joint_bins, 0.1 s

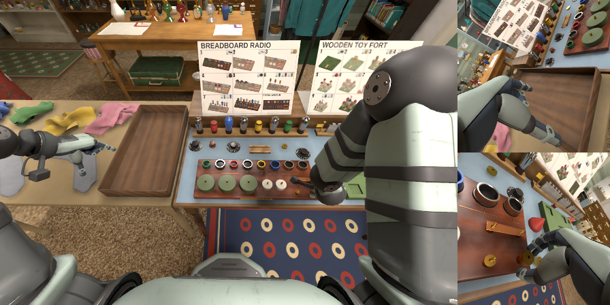R joints 131 1 0 137 29 32 52, 390 -306 811, 0 0 -100, 74 -68 0, 33, tips 12 16 105, 20 62 105, 5 62 105, -8 34 55. L joints 150 11 -58 116 -62 -18 -54, 402 387 975, 0 0 -100, -86 50 0, 61, tips 12 11 103, 13 -89 104, 5 -36 62, -9 -34 55. Torso joints 670. Base. Camera 126 2 1397, 59 1 -80, 2 -100 0

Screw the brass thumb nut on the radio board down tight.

132 145 121 129 108 139 78 105 128 128 128 128 128 128 128 128 128 128 128 128 128 128 128 128 128 128 128 194 128 128 128 128 128 128 128 128 128 128 128 128 128 128 128 128
